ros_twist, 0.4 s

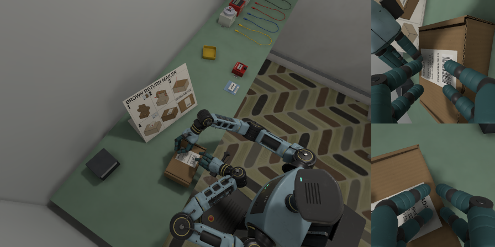R 563 73 120, 7 71 -70, 99 -11 0, 5, tips 18 -11 131, 19 11 131, -19 17 133, -19 -8 131. L 445 46 141, 82 2 -57, -56 -15 -82, 26, tips 19 21 131, 19 -21 131, -19 -21 131, -19 21 131. Base. Camera 372 364 1094, 24 -39 -89, -76 -65 8

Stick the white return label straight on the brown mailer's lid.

right_twist: {linear: {x: -0.002, y: -0.119, z: 0.010}, angular: {x: 0.39, y: -0.02, z: 0.08}}
right_gripper: {position: 0.005}
right_thumb: {thumb_x: 0.000, thumb_y: 0.000, thumb_z: 0.000}
right_index: {index_x: 0.000, index_y: 0.000, index_z: 0.000}
right_middle: {middle_x: 0.000, middle_y: -0.028, middle_z: -0.007}
right_ring: {ring_x: 0.000, ring_y: -0.006, ring_z: 0.001}
left_twist: {linear: {x: 0.139, y: 0.041, z: 0.002}, angular: {x: 0.23, y: 0.33, z: -0.34}}
left_gripper: {position: 0.024}
left_thumb: {thumb_x: 0.000, thumb_y: 0.000, thumb_z: 0.000}
left_index: {index_x: 0.000, index_y: 0.001, index_z: 0.002}
left_middle: {middle_x: 0.000, middle_y: 0.000, middle_z: 0.000}
left_ring: {ring_x: 0.000, ring_y: 0.002, ring_z: 0.000}
cmd_vel: {linear: {x: 0.000, y: 0.000}, angular: {z: 0.000}}
